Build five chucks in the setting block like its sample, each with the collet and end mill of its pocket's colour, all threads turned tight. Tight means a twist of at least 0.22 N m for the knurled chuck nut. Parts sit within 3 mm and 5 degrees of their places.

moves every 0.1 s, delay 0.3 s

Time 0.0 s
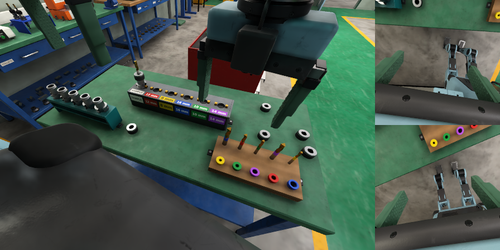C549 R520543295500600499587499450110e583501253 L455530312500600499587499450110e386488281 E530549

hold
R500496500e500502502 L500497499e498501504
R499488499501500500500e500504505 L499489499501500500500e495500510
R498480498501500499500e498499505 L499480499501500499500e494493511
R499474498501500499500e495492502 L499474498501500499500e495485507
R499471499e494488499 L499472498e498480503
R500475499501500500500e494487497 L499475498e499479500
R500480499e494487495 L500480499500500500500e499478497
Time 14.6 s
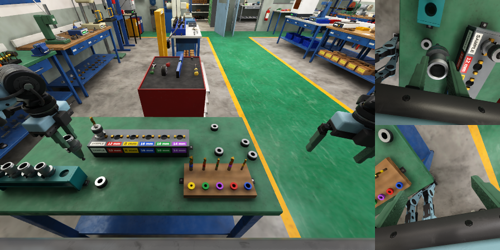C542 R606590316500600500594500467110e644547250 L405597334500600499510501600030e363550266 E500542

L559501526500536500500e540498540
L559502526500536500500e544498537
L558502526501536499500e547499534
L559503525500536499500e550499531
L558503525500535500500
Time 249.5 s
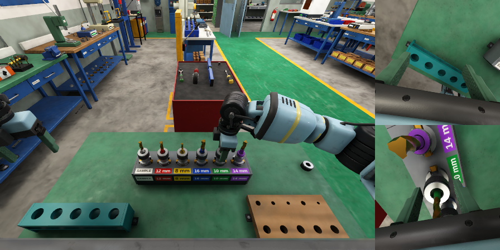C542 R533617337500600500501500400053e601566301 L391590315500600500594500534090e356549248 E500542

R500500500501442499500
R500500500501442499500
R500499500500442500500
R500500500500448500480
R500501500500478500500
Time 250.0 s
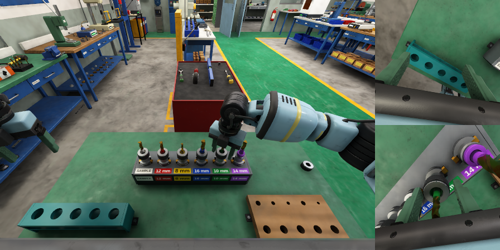C542 R533617337500600500589500455053e602563301 L391590315500600500594500534090e356549248 E500542

R500500500500512500500
R500500500500537500500e500499500
R500500500500552500500
R501500500499557501500
R501500500499558501500
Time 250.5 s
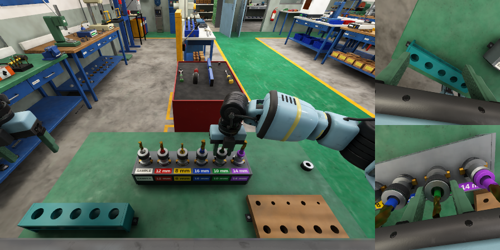C542 R533617337500600500600500491042e602562301 L391590315500600500594500534090e356549248 E500542

R501500500499558500500
R501500499499558500500
R501500499499558500500
R501500499499558500500
R501501499499558500500
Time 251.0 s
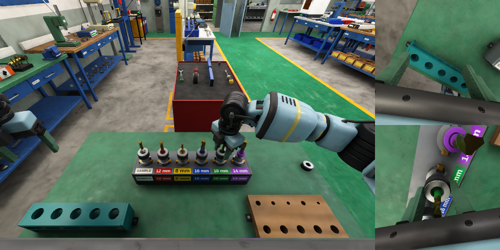C542 R533617338500600500540500408042e601564301 L391590315500600500594500534090e356549248 E500542

R501501499499559500500
R501501499499559501500
R500501498499558501500
R500501498499558501500
R500501498499557501500e499504499
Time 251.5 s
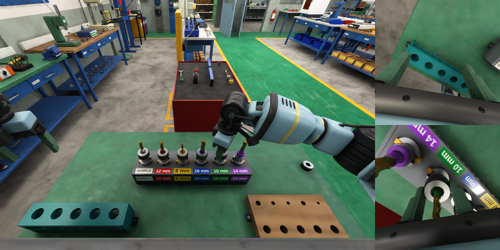C542 R533617338500600500436500423042e601567301 L391590315500600500594500534090e356549248 E500542

R500501498499558501500
R499501498499558501500
R499501499498558501500
R499501499499558501500
R499501499500558501500
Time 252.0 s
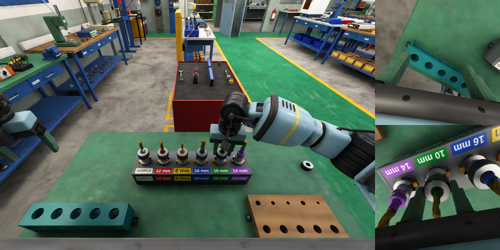C542 R533617338500600501402500521042e600570300 L391590315500600500594500534090e356549248 E500542

R499501499500558501500
R499501499500557501500
R499501500500554501500
R499501500500534501500
R499501500500512501500
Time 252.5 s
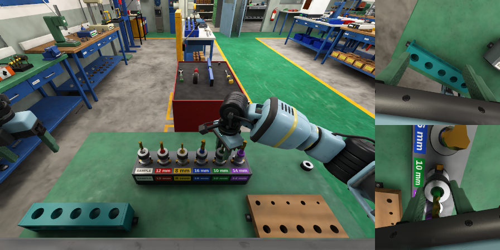C542 R533617338500600500474500596042e599575300 L391590315500600500594500534090e356549248 E500542

hold
hold
R499500500501492500511
R499500500501481500500
R500500500501464500500
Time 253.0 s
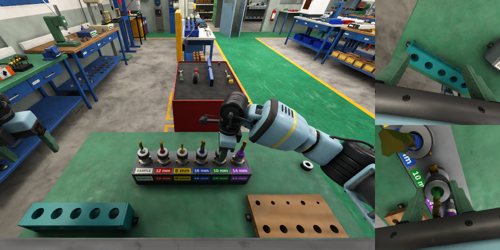C542 R533617338500600500515501599042e598577299 L391590315500600500594500534090e356549248 E500542

R500500500500450500500
R500500500500443499500
R500500500501441499500
R500500500501441500500
R500500500500442500500
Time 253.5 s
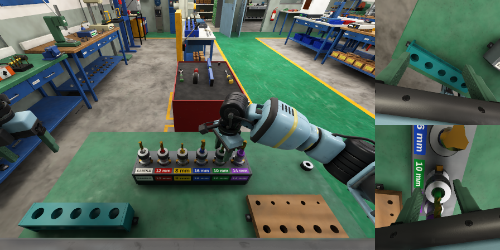C542 R533618338500600499455500590053e599575299 L391590315500600500594500534090e356549248 E500542

R501500500501441499500
R501500500501441499500
R500499500500442500500
R500500500500441500500
R500500500501441500500
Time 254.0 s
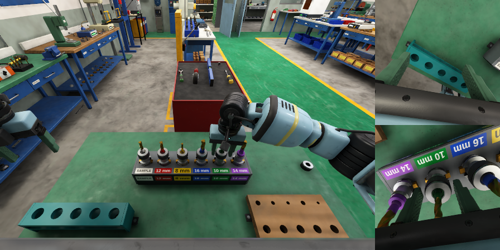C542 R533618338500600500400500499053e600571300 L391590315500600500594500534090e356549248 E500542

R500500500501441500500
R500500500501441500500
R500500500501441499500
R500500500501441499500
R499500500500441499500
